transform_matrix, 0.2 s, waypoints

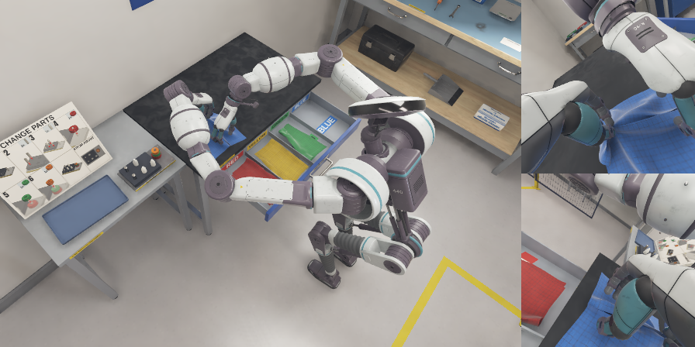R 734 221 876, 1 0 -100, 0 100 0, 47, tips 21 24 153, 30 92 154, 6 92 155. L 874 219 902, 0 0 -100, -2 100 0, 0, tips 25 -57 152, 30 -75 152, 6 -61 155. Base. Camera -5 928 2158, 31 -44 -84, -75 -66 7
right matrix: -1.000 -0.003 0.007 0.734 -0.003 1.000 0.005 0.221 -0.007 0.005 -1.000 0.876; gripper: 0.047; thumb: 0.021 0.024 0.153; index: 0.030 0.092 0.154; middle: 0.006 0.092 0.155
left matrix: -1.000 -0.016 0.004 0.874 -0.016 1.000 0.003 0.219 -0.004 0.003 -1.000 0.902; gripper: 0.000; thumb: 0.025 -0.057 0.152; index: 0.030 -0.075 0.152; middle: 0.006 -0.061 0.155
base: 0.000 0.000 0.000

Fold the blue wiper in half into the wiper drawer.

right matrix: -1.000 -0.005 -0.003 0.734 -0.005 1.000 0.007 0.221 0.003 0.007 -1.000 0.877; middle: 0.006 0.091 0.155
left matrix: -1.000 -0.007 0.000 0.874 -0.007 1.000 -0.003 0.220 0.000 -0.003 -1.000 0.905; thumb: 0.025 -0.082 0.140; index: 0.030 -0.064 0.148; middle: 0.007 -0.051 0.150
base: 0.000 0.000 -0.001
